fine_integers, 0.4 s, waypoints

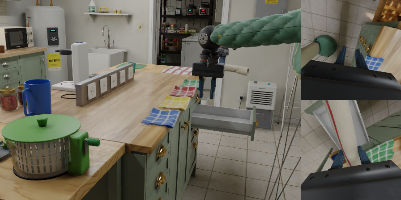R 579 -506 1050, 2 7 -100, 21 97 7, 42. L 509 574 1111, 0 0 -100, 100 0 0, 28. Base. Camera 348 1647 1400, 32 -90 -28, -94 -34 2
57862,-50621,104952,3389,31123,1069,4175,50874,57355,111072,-22176,-22244,29,2836,0,0,0

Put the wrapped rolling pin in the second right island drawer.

53358,-54716,102115,1510,31400,549,3570,50886,57372,111058,-22171,-22238,38,2836,7,4,3
